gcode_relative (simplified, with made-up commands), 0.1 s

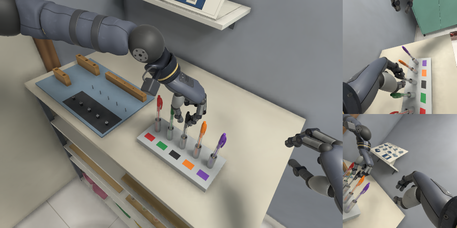R 537 -258 241, 55 49 -68, 50 46 73, 22, tips 15 28 125, 23 66 125, 7 66 126, -10 40 66, -21 39 60. L 544 -14 152, 0 0 -100, -58 81 0, 11, tips 15 -34 125, 24 -59 125, 6 -60 125, -10 -40 66, -22 -39 59. Base. Camera 214 -182 553, 58 38 -72, 61 -79 8

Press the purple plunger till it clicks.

T1 G91 G1 X0.0 Y0.0 Z0.0 A0.0 B0.0 C0.0 S22.0
T2 G91 G1 X0.0 Y0.0 Z0.0 A0.0 B0.0 C0.0 S1.0
T2 M100 (index) -0.5 1.0 0.1
